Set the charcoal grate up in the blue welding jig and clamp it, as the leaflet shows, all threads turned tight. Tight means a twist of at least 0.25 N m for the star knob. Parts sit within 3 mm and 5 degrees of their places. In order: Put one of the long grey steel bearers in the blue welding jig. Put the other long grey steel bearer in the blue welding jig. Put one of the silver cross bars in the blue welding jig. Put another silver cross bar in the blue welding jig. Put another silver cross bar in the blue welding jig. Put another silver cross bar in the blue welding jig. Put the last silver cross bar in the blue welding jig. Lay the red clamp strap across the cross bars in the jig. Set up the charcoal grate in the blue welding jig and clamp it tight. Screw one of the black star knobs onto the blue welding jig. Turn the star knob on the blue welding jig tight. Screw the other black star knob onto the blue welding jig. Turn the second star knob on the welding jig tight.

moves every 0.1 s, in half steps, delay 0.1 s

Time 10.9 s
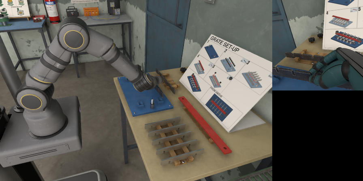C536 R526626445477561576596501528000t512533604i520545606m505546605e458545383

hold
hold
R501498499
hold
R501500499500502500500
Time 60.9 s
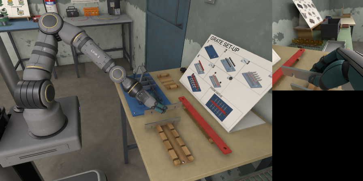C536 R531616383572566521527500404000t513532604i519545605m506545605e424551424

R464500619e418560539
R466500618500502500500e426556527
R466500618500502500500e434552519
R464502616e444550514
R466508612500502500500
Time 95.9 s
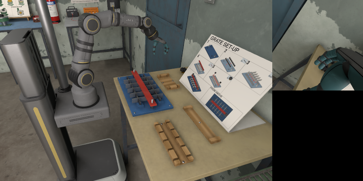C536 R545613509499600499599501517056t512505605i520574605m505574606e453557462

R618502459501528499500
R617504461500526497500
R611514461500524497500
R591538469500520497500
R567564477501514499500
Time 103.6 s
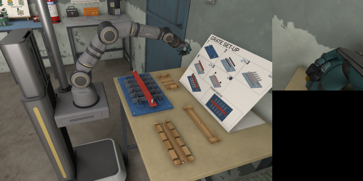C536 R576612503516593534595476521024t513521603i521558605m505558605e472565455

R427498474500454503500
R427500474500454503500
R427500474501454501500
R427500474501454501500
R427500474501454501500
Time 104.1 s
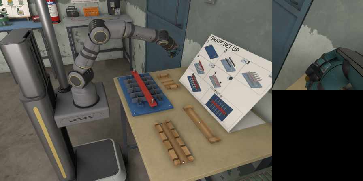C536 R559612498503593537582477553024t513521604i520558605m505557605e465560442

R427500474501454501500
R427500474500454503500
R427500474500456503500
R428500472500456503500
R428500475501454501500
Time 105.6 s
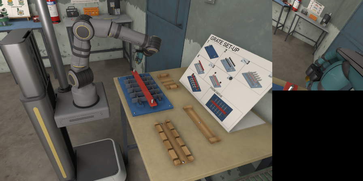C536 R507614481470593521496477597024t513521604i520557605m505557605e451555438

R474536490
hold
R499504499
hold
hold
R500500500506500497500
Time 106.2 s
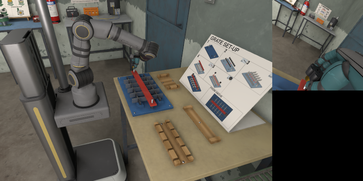C536 R502619479468593518489477597024t513521604i520557605m505557605e451555439

R500500500514500491500
R499502499522500488500
R497504500529500483500
R496504499533500481500
R494506500534500480500
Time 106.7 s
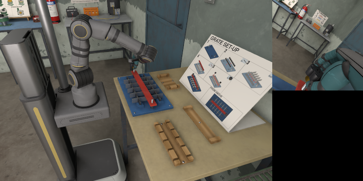C536 R502620480475592532487464592024t513521604i520557605m505557605e450554439

R497510500523500486500
R500516500
R500520500
R500522500
R500516500500512500500
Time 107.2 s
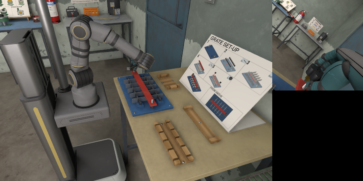C536 R502622480483588544484453587023t513521604i520558605m505557605e450554437

R500514500500526500500t500515496i498489497m500489496
R500512500500536500500
R501512501499540501500
R501512501499540501500
R501512501499540501500t502512497m501487495
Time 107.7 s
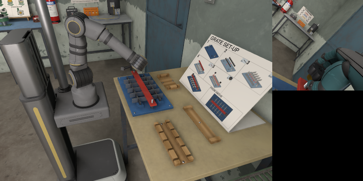C536 R502623480493588547503453588022t511523603i521558605m504559606e444553443

R501510501500538500500t503514496i498490497m501489496
R501510501500538500500
R503510503501540501500
R502510504500538503500e459512560
R500510503500526503500
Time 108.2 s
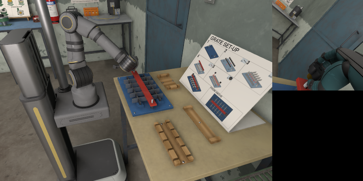C536 R502623480508588547529453583022t512525603i522559605m505559606e434553456

hold
hold
hold
R501508501500494500500
R504506501500486500500
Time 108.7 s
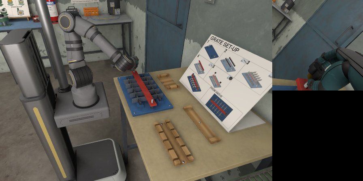C536 R502623480511588547536453581021t512525602i522559605m505559606e430554462

R504504501499476501500
R504502501499470501500
R503498503499464501500t500512497m500488496
R503496503501460501500
R504494501501458501500
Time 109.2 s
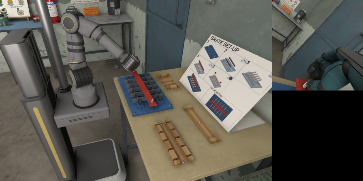C536 R502623480501588547518453587022t513524603i522559605m505558605e436553454

R506494500500458500500t500515496m500490497
R504492498500460500500
R503492500500464500500
R503494500500470500500
R503494500500476500500
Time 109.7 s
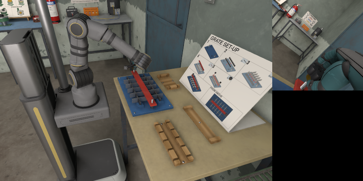C536 R503621480486588545491453588022t512523603i521558605m504557606e446553441

hold
hold
R500500500
Rt499515495i498491498m501491496
hold
hold
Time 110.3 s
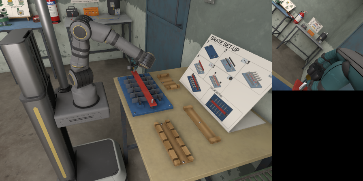C536 R503621480482588544484453587022t512523603i521558605m504557606e450555437

R497502500499500499500
R494504500496500496500
R494508500
R497512500
R500518500
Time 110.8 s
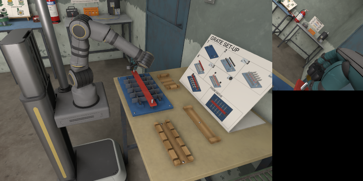C536 R502622480484589543483455588021t511523603i522558605m504558605e449554439

R501520499
R501516499500512500500
R501514501500526500500
R500508503500536500500t503511497i497490497
R500504503500540500500t504512497i498491498m500493498
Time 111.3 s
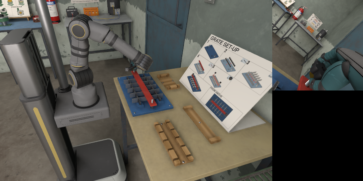C536 R502624480487589544489455588014t511528601i521556605m505553603e448554439

R502504504500540500500
R502504504500540500500
R500504503500538500500
R499504504500538500500e458504564
R500504503500538500500
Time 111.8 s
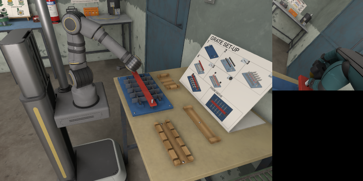C536 R502624480501589545516455588013t512527602i521554605m505552603e437552452

R500504503501536501500t502514496i498494499m500495499
R502504504501526501500
R502504504
hold
hold
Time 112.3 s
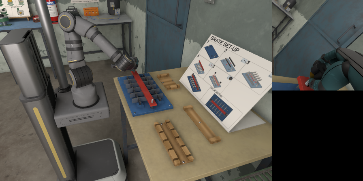C536 R502624480511589544536455582013t511527602i520555605m504552604e430554462

R502502504500494500500
R502500504500486500500
R504498504500476500500
R504494504500468500500
R504492504500462500500
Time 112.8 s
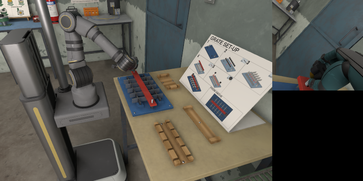C536 R502624480508589545530455584013t511527603i520554605m504552604e432553459

R504490504500460500500
R504488504501458501500
R503488503501458501500
R504490501500460500500t502518494i499491498m501493498
R503492500500464500500t501512497i499494499m501496499
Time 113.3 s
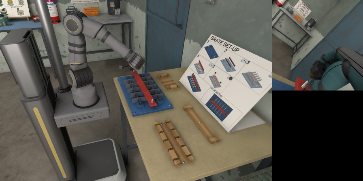C536 R503622480494589545503455589013t511527603i520554605m504551604e442552446

R503492500500470500500
R503494500500478500500t501511497
R503496500500486500500
hold
hold
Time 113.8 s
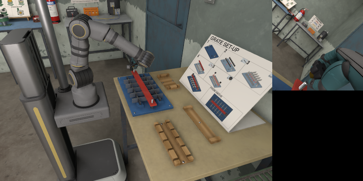C536 R503621480484589543483455588014t511527603i521555605m505552605e449554438

hold
R496498499496500496500
R490498496490500491500
R486500495487500485500
R486502495485500487500
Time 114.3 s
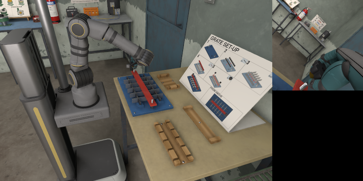C536 R502621480487591539481459589014t511527603i521555605m505552605e447553440

R490506496490500491500
R494512497494500495500
R497518497
R499522499499502499500
R500516500500514500500
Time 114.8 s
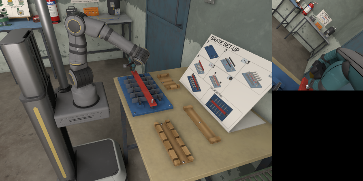C536 R500623479493594534478466591014t511527603i521555605m505552605e443552446

R501508501500526500500
R501502501500536500500t500513496e460500556
R502502504500538500500t501515495i499493498m500494498
R502502504500540500500t502516494i498492498m500493498
R502502504500540500500t502517493m500492497
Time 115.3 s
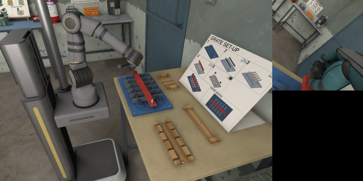C536 R500625480501594534499466594013t510528603i521554605m505552605e437552453

R502502504500540500500t503517494i498492498
R502500504500538500500
R500500503500538500500
R500500503501536501500
R501500501501526501500t502511497i499495499m500495499
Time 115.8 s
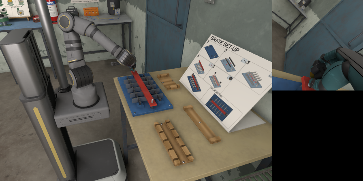C536 R500625480511594532528466590013t510528603i521555605m505552605e427556467

Rt502512496i498494499m500494498
hold
Rt502511496m500494498
hold
Rt502508498i499495499m500496499
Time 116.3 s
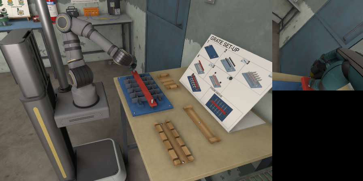C536 R500625481513594532535466587013t510528603i521555606m505552605e423558471

Rt500503500i500498500m500499500
Rt499500500i500501500m500501500
Rt500499500i500502500m500501500
Rt500499500i499502500m500502500
Rt500498500i500502500m500502500
Rt500494500i499506499m500507499
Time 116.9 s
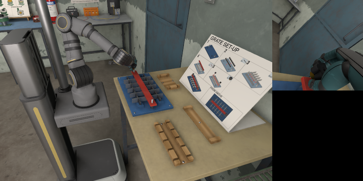C536 R500625481513594532535466587017t510526603i522557606m504554606e423558471

Rt501487501i500512499m501514499
Rt502482501i499515499m501517499
Rt502484501i499512500m501514500
hold
Rt501495500
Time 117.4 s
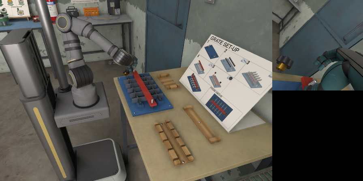C536 R500625481513594532535466587050t512509604i521572605m505571605e423558471

hold
hold
R503500500497500500500
R513498501487500505500
R527494500476500511500e510502509
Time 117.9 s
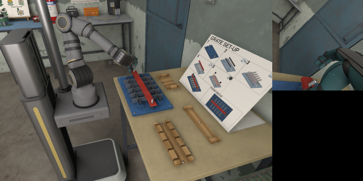C536 R500625481513594531535466587057t512505604i520575605m505574605e423558471

R545490501468500514500
R552486502465500514500
R539488511467500513500
R514494518469500513500
R484498518479500508500
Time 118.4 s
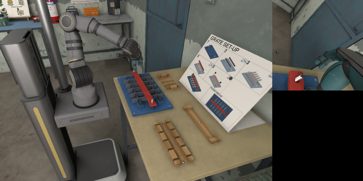C536 R508623481504600509537490592057t512505604i520575605m505574605e427557470

R468500511
R464500516
R471500525e466520526
R486500536
R502500540
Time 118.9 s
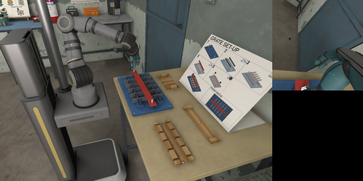C536 R502623485500600500537500593057t512505604i520575605m505574605e421561476

R520500534
R535500524
R541500505
R542500490e542484484
R531500472
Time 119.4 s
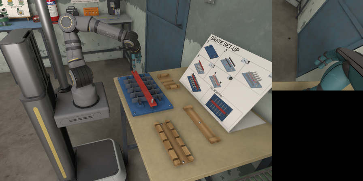C536 R507623492500600500537500593057t512505604i520575605m505574605e424560475

R518500462
R500500459
R484500464
R471500476
R461500489
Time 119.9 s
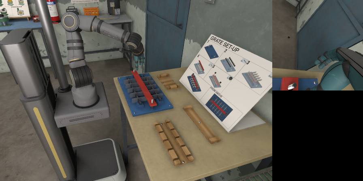C536 R509623484500600500537500593057t512505604i520575605m505574605e428558473

R464500507e460522529
R468500523e464522527
R485500535e477516519
R499500540
R519500536
